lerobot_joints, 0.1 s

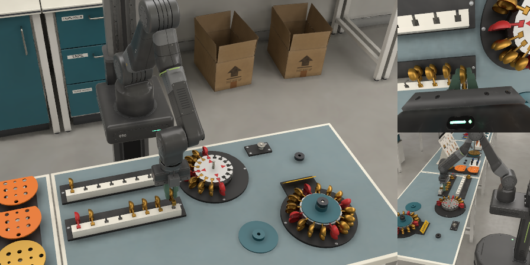R joints -9 44 88 0 48 8, 564 19 48, 0 0 -100, -2 100 0, 14. Torso joints 484. Base. Camera 1700 -256 1313, -72 23 -65, 27 96 3
{"j1.pos": -9.4, "j2.pos": 43.9, "j3.pos": 87.6, "j4.pos": 0.2, "j5.pos": 48.4, "j6.pos": 8.1, "grip.pos": 12, "t1.pos": 483.6, "forward.pos": 0.0, "left.pos": 0.0, "turn_left.pos": 0.0}

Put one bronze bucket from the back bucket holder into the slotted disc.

{"j1.pos": -10.1, "j2.pos": 39.9, "j3.pos": 87.1, "j4.pos": 0.2, "j5.pos": 53.0, "j6.pos": 8.8, "grip.pos": 0, "t1.pos": 483.6, "forward.pos": 0.0, "left.pos": 0.0, "turn_left.pos": 0.0}
